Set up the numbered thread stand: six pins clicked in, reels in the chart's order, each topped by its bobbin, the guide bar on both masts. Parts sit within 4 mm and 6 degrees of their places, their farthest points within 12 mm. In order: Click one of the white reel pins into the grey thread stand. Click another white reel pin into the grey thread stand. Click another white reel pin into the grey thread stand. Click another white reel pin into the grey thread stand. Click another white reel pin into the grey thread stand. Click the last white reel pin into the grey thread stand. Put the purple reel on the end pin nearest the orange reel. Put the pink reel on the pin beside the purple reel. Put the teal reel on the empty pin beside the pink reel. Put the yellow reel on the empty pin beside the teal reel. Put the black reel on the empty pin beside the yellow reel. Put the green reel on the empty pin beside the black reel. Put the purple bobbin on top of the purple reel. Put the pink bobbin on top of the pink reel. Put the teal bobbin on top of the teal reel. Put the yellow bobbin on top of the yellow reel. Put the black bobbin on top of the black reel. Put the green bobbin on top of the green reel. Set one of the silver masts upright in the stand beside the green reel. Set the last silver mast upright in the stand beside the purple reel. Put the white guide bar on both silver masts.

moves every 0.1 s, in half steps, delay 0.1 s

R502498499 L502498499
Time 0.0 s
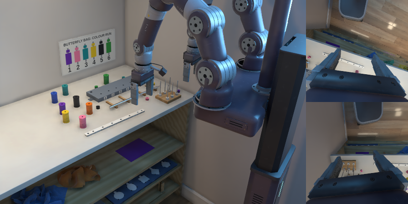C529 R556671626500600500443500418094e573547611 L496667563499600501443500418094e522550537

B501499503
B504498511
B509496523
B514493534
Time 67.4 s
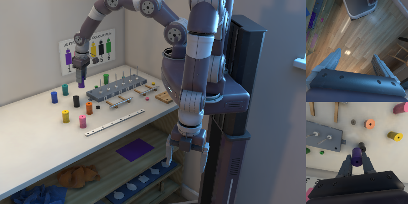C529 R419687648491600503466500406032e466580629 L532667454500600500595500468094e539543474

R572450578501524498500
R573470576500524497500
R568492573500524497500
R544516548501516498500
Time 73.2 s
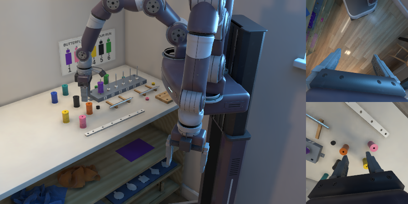C529 R429695607499600501499501400054e465577606 L532667454500600500595500468094e539543474

R490542433497482500500
R496538462499490502500
R501528486
hold
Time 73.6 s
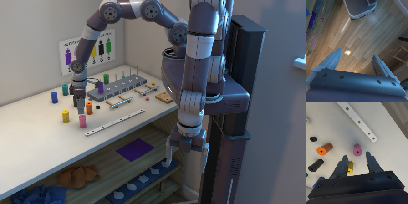C529 R427703593500600501512501401054e462586597 L532667454500600500595500468094e540543474

R502502501
hold
hold
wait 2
R502498504
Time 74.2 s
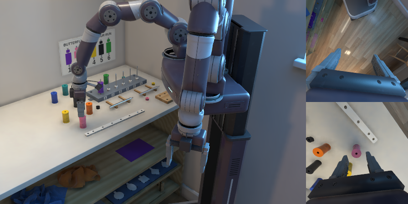C529 R427705593500600500512500401054e462587597 L532667454500600500595500468094e540543474

hold
hold
hold
R503510502
R506524502
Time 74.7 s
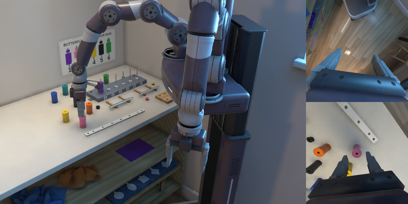C529 R427705593500600500512500401054e462587597 L532667454500600500595500468094e540543474

R506538502
R503544502
R502536501
R500522500
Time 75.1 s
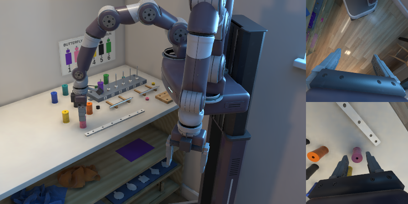C529 R428712593500600500512500401054e461593597 L532667454500600500595500468094e540543474

R502510501
hold
hold
R502498501500500500472
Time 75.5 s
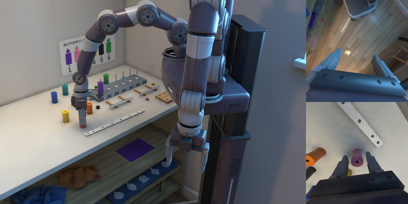C529 R427715593500600500512500401054e460596597 L532667454500600500595500468094e540543474

hold
hold
hold
R502496501
R502482504500500500492
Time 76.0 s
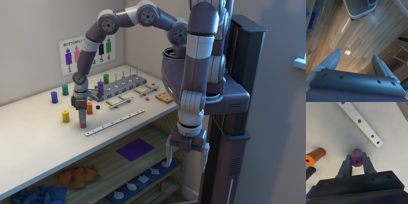C529 R427715593500600500512500401033e460596597 L532667454500600500595500468094e540543474

R505464511500502500500
R510446534500508500500
R517434562500514500500
R523438584498506499500
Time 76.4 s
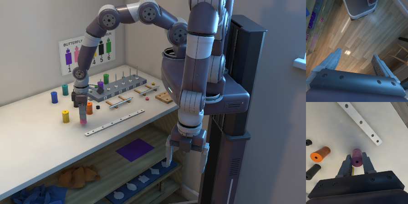C529 R428709596499600500510500400032e461590599 L532667454500600500595500468094e540543474

R526446596500496497500
R529454603
R527458605
R527460605503502500500
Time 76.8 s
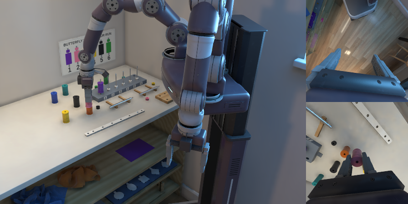C529 R433697615500600499508499400032e466578612 L532667454500600500595500468094e540543474

R527460605503506500500
R529460606500506500500
R527460605500506500500
R530460604
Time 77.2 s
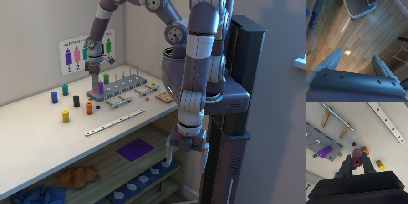C529 R438689637499600499505499400032e472571626 L532667454500600500595500468094e539543474

R529460606503504500500
R529464606503496500500
R527470605501492498500
R527486602501500498500
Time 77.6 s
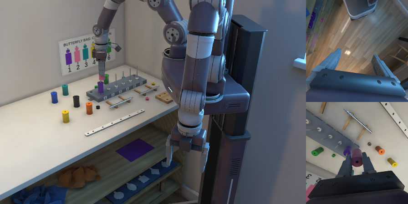C529 R444681659499600499504499400032e479567638 L532667454500600500595500468094e539543474

R526506593503510500500
R517522562502510501500
R508530526
R504522505
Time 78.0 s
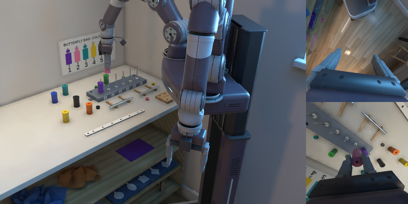C529 R449681677499600499501499400032e483570648 L532667454500600500595500468094e539543474

hold
hold
hold
hold
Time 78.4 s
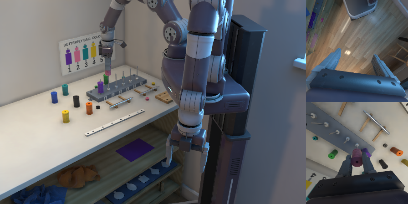C529 R449684677499600500500500400032e482572649 L532667454500600500595500468094e539543474

hold
R503508500
R503518500
R503524500
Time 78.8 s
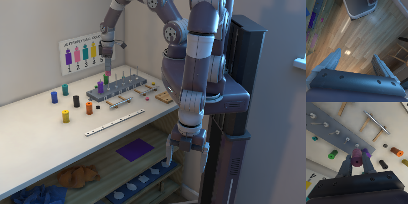C529 R449686677499600500501500400032e482573650 L532667454500600500595500468094e539543474

R501530498
R500548500
R502564501
R503568500
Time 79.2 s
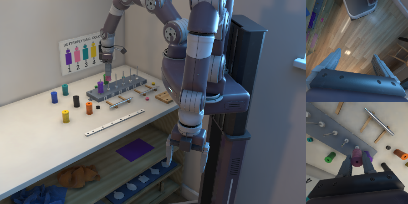C529 R449694677500600499501499400032e480579651 L532667454500600500595500468094e539543474

R501562498
R500544500
R503524500
R503508500
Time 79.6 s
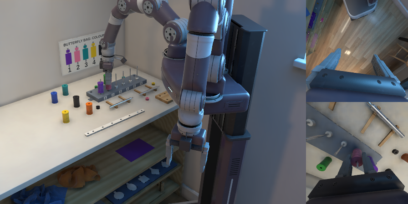C529 R449706677500600499501499400032e478590653 L532667454500600500595500468094e539543474

hold
hold
hold
R500500500500500500500
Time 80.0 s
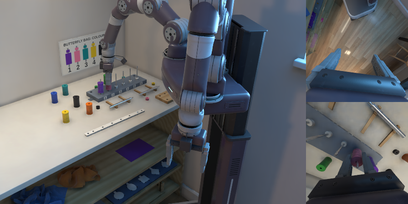C529 R449706677499600500501500400032e478590653 L533667454500600500595500468094e539543474

hold
hold
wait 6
R500498500500500500510
R500498500500500500509
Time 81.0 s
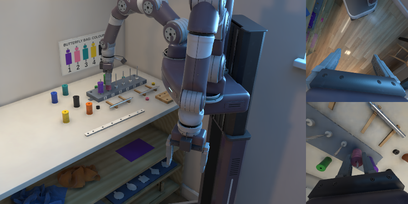C529 R449706677499600500501500400033e478590653 L533667454500600500595500468094e539543474

hold
R503498500
R504490498
R504476498
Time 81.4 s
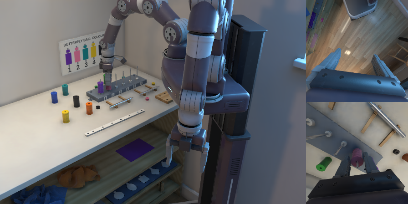C529 R449706677499600500501500400041e478590653 L532667454500600500595500468094e539543474

R497454498
R482426497500498500500
R462426497502502504513
R444454499509512512500
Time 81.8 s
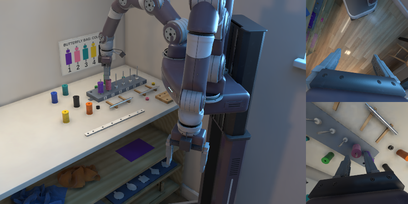C529 R446695677499600500501500400046e479583651 L532667454500600500595500468094e539543474

R422480498513520519500
R401492497512522524500
R388496494510522527500
R382498495507522530500
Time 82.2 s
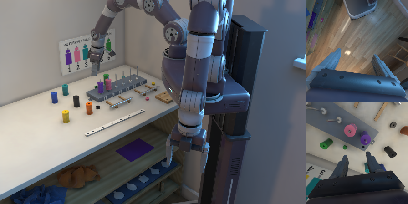C529 R428691677486598510486508401054e475581646 L532667454500600500595500468094e539543474

R385496495506522532500
R388496494504524532500
R395496495502524531500
R411498496501524533500
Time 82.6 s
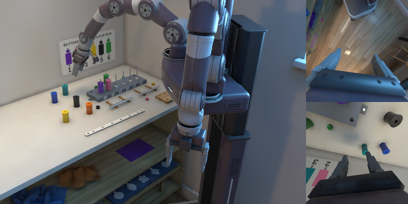C529 R403691676467593517468506406054e468589642 L532667454500600500595500468094e539543474

R431516496500518527500
R444542496500510517500
R461556496498502509500
R483550500
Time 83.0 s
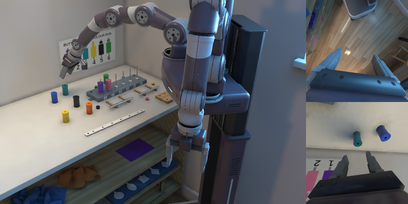C529 R389697675456587521457501410054e464601639 L532667454500600500595500468094e540543474

R499532502
R504512501502500501500
R504502498
hold
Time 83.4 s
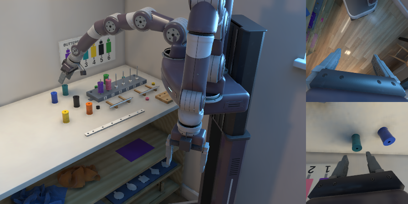C529 R387703675455587521457500410054e463610639 L532667454500600500595500468094e540543474

hold
hold
R501510498
R500526497
R500542497
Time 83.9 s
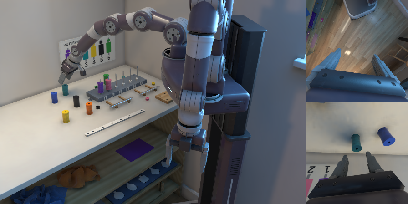C529 R387704675455587521457500410054e463611639 L532667454500600500595500468094e539543474

R500550497
R501542498
R500526500
R503510500
